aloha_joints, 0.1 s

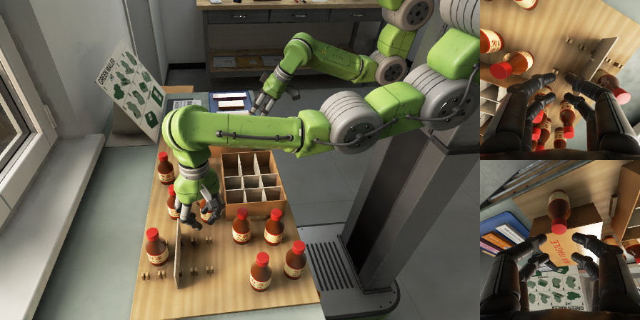R joints -3 -51 40 120 139 101 80, 365 -229 931, 44 -16 -89, 34 94 0, 38, tips 18 -27 146, 18 27 146, -18 27 146, -18 -27 146. L joints 1 7 55 37 137 124 -22, 570 207 908, -2 -1 -100, 93 38 -2, 13, tips 19 14 147, 18 -15 147, -18 -14 146, -18 15 147. Torso joints 777. Base. Camera 538 655 1454, -10 -76 -64, -99 12 1
[0.023, 0.122, 0.961, 0.637, 2.398, 2.158, -0.385, 0.10, 0.019, 0.014, 0.147, 0.018, -0.015, 0.147, -0.018, -0.014, 0.146, -0.018, 0.015, 0.147, -0.045, -0.889, 0.707, 2.095, 2.419, 1.760, 1.393, 0.30, 0.018, -0.027, 0.146, 0.018, 0.027, 0.146, -0.018, 0.027, 0.146, -0.018, -0.027, 0.146, 0.777, 0.000, 0.000, 0.000]

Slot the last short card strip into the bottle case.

[0.094, 0.319, 0.844, 0.507, 2.452, 2.055, -0.633, 0.10, 0.019, 0.013, 0.147, 0.018, -0.016, 0.146, -0.018, -0.014, 0.146, -0.018, 0.015, 0.147, -0.046, -0.891, 0.707, 2.097, 2.419, 1.760, 1.394, 0.30, 0.018, -0.027, 0.146, 0.018, 0.027, 0.146, -0.018, 0.027, 0.146, -0.018, -0.027, 0.146, 0.777, 0.000, 0.000, 0.000]
